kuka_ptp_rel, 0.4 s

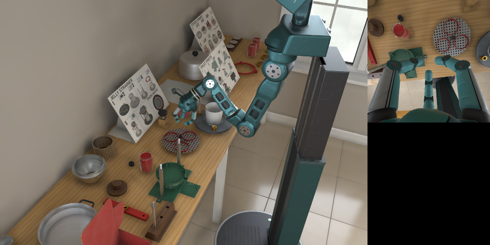R joints 24 8 128 34 -92 135, 469 -100 1073, 29 -8 -95, -82 -53 -20, 31, tips 0 -23 152, 20 12 152, -20 12 152. Torso joints 812. Base. Camera 328 1305 2144, 7 -79 -61, -100 -10 0

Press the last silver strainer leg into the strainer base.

PTP_REL {A1 -13.68, A2 0.44, A3 -0.25, A4 -0.38, A5 0.24, A6 0.13}
